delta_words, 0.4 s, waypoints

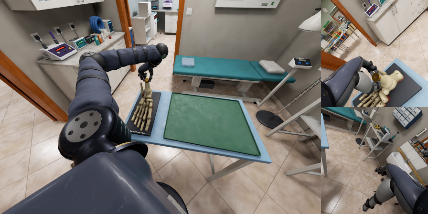R 570 307 -248, 0 100 0, 87 0 49, 96, tips 15 -12 123, 21 106 124, 4 106 125, -13 107 122, -28 104 102. L -91 403 616, 0 100 0, 94 0 -33, 22, tips 15 -28 124, 24 -65 125, 6 -65 125, -10 -41 62, -21 -40 56. Base. Head 51 48. Camera 591, 0 74 67, 100 0 0

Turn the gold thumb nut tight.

R up 1 near 1 ccw 1t500500500 L left 1 away 1 cw 32 close 14t502481494i499509497m500508497r500500496l500500498 B500500500 E495500
